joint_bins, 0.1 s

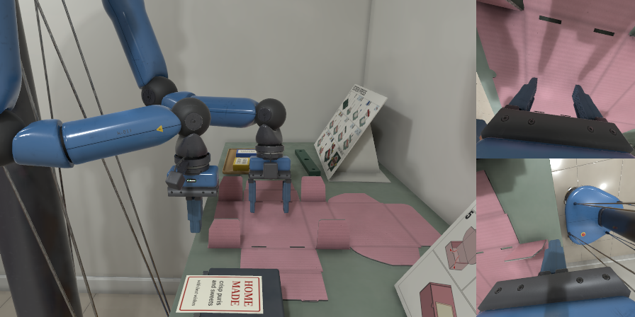R joints -20 -14 112 0 -99 -71, 331 -124 59, -1 0 -100, -100 -2 1, 0. L joints -22 13 77 9 -87 -66, 485 10 37, 0 -17 -98, 100 3 -1, 70. Torso joints 819. Base. Camera 458 -738 401, -6 95 -31, 100 6 -1

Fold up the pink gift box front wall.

128 128 127 128 129 128 0 128 129 122 128 133 127 190 128 128 128 128
